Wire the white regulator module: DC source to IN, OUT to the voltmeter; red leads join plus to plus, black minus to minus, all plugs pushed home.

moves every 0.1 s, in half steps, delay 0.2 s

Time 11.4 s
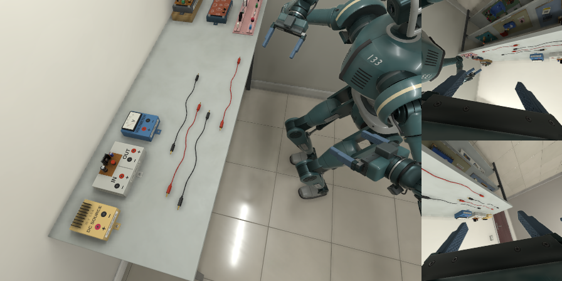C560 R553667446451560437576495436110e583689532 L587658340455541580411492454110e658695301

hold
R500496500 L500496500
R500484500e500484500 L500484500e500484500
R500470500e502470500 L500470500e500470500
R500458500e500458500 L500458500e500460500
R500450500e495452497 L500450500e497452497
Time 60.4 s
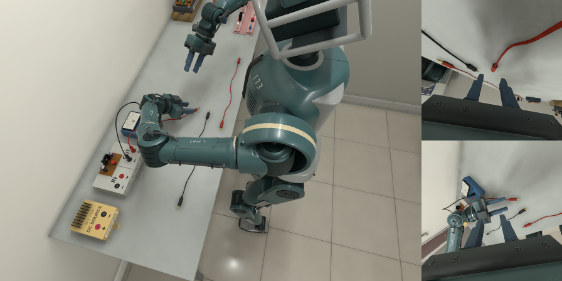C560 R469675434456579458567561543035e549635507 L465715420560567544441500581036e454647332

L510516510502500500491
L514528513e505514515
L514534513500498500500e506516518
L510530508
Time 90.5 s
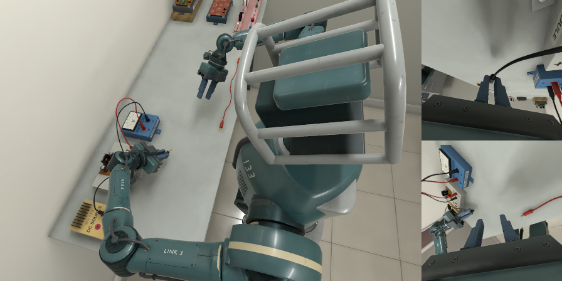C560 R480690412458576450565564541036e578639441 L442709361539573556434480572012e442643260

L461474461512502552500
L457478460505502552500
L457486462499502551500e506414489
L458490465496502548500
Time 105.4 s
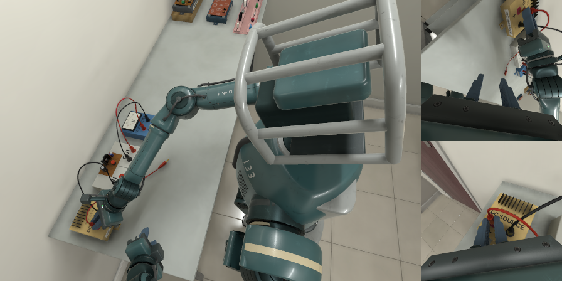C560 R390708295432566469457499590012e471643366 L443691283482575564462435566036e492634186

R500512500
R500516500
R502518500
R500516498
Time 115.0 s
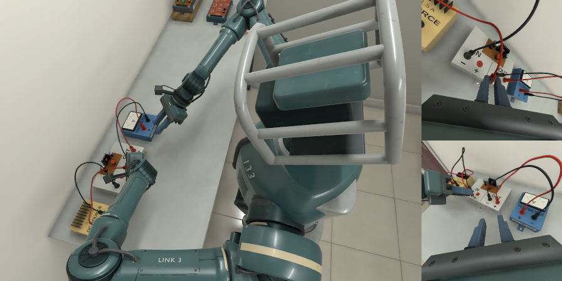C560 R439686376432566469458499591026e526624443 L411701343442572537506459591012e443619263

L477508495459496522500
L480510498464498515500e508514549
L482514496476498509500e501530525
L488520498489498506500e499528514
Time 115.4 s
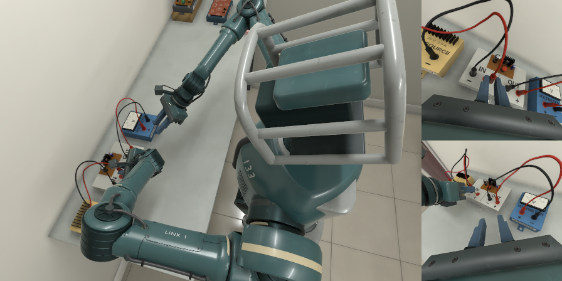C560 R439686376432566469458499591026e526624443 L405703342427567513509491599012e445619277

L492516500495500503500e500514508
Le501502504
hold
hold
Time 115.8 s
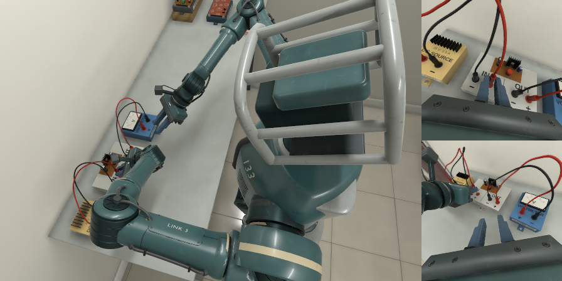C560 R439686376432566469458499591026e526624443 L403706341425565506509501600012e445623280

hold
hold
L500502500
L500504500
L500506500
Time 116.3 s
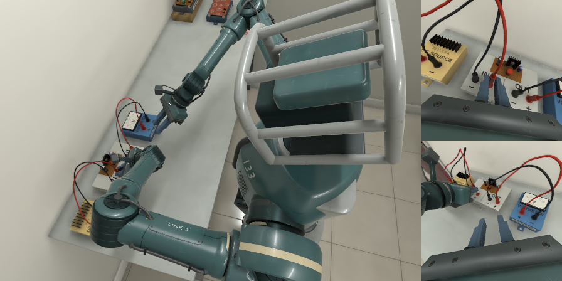C560 R439686376432566469458499591026e526624443 L403706341425565506509500600012e445623280

L500506500
L500508500
L500510500
L500512500
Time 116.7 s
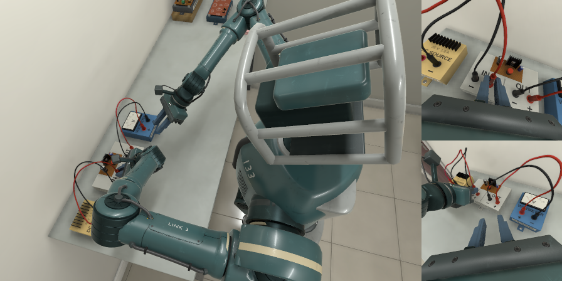C560 R439686376432566469458499591026e526624443 L403708341425565506509500600012e445624280

L500512500
L500510500
L502512500500500498500
L502516500
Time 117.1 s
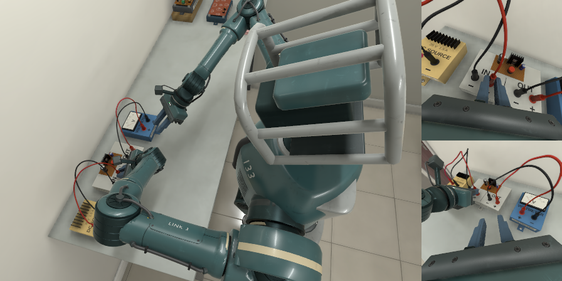C560 R439686376432566469458499591026e526624443 L403710341424565506508500600012e445626281

L502518500
L500518500
L500520500
L500524500
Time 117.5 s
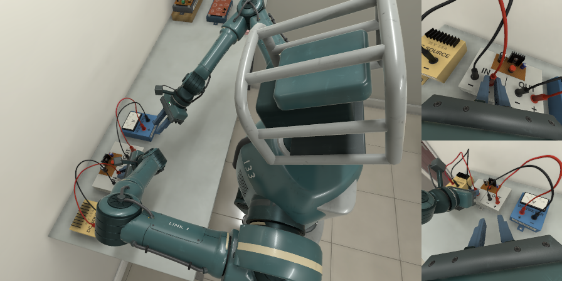C560 R439686376432566469458499591026e526624443 L403711341424565506508500600012e445627281

L500526500
L500530500
L502534500
L502534500
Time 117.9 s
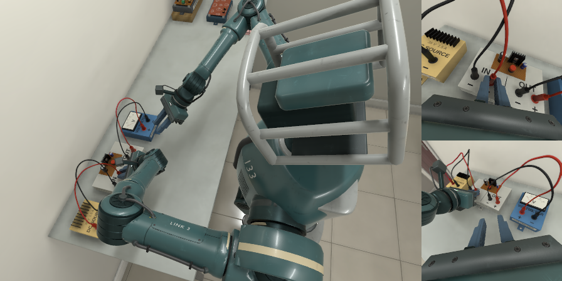C560 R439686376431566469458499591026e526624443 L403712341423564506508500600012e445628281

L502536500
L496504501500500500500
hold
hold
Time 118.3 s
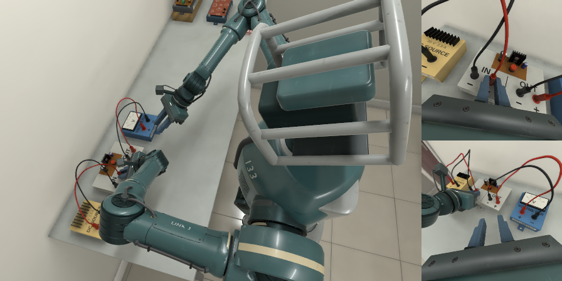C560 R439686376432566469458499591026e526624443 L403713341422562506508500600012e445629282

L496504501500500498500
hold
hold
L498500502
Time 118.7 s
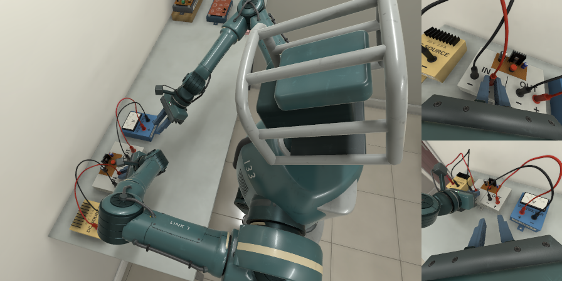C560 R439686376432566469458499591026e526624443 L403713341423563506508500600012e445629282

L498496502
hold
hold
L498496502500500502514
hold
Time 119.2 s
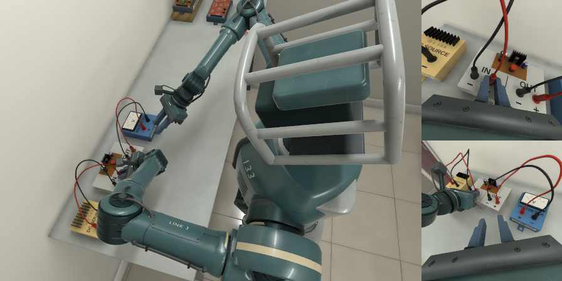C560 R439686376432566469458499591026e526624443 L403713341423564506508500600012e445628282

hold
hold
L502500500
L510496500
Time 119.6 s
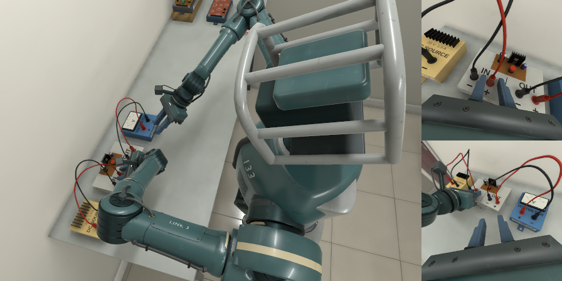C560 R439686376432566469458499591026e526624443 L403712341423563506508500600026e445628282

L521488498
L536476495
L549466492500500500506
L563454491
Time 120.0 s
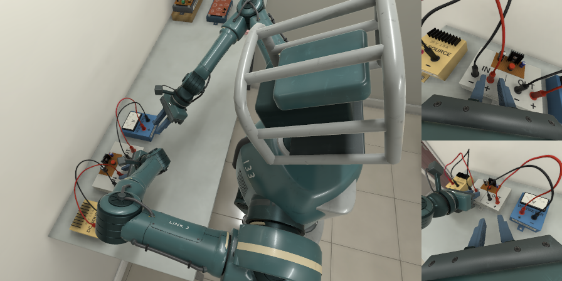C560 R439686376432566469458499591026e526624443 L407709341423563506508500600026e445625281

L572442487500500500509
L573434485
L569434484500498500506
L560442488
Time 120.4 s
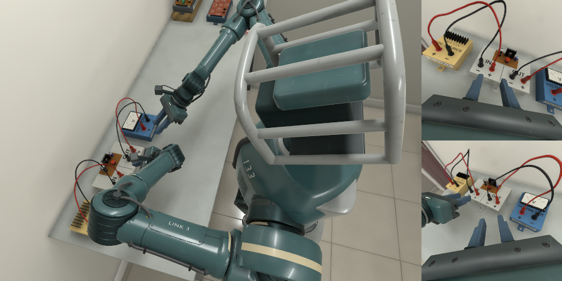C560 R439686376432566469458499591026e526624443 L423697338423563507509500600038e446615279

L547452490500500500506
L532464493
L520478494
L509490498
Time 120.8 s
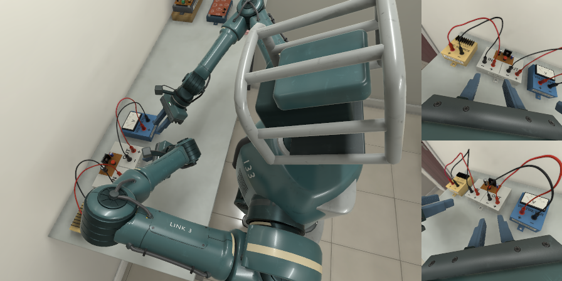C560 R439686376432566469458499591026e526624443 L433686336423563507508500600050e448608278

hold
hold
hold
hold
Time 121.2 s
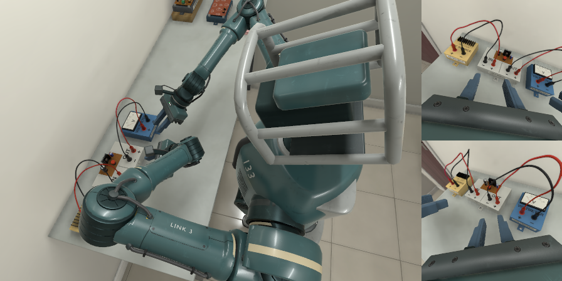C560 R439686376432566469458499591026e526624443 L434685336423563506508500600050e448607278

hold
hold
hold
hold
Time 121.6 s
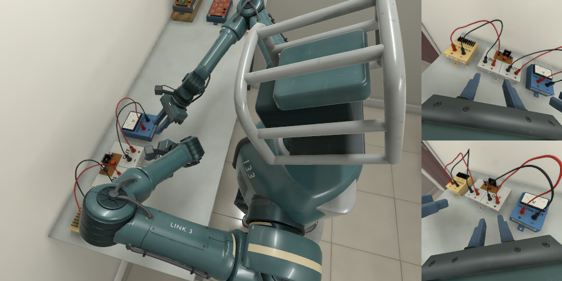C560 R439686376432566469458499591026e526624443 L434685336423563506508500600050e448607278

hold
hold
hold
hold
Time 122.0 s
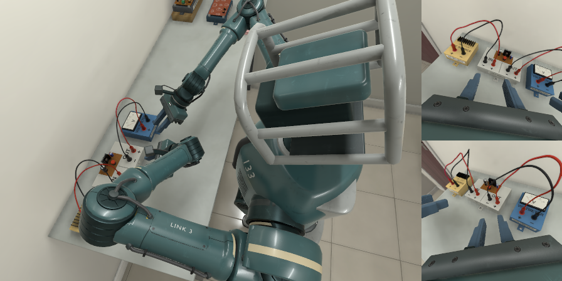C560 R439686376432566469458499591026e526624443 L434685336423563506508500600050e448607278

done
